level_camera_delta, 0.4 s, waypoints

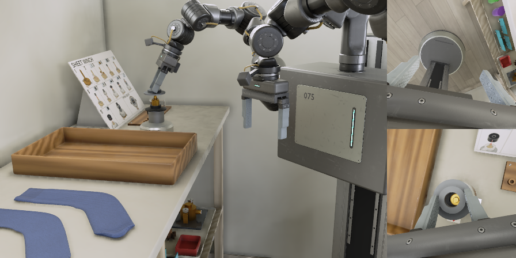R -142 285 1542, -46 88 -11, -21 1 98, 46. L 164 299 1046, 0 100 0, -57 0 82, 110. Base. Camera 468, -1 27 96, 100 2 0

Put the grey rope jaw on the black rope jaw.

R501501505500499499490 L499500499 B500500499
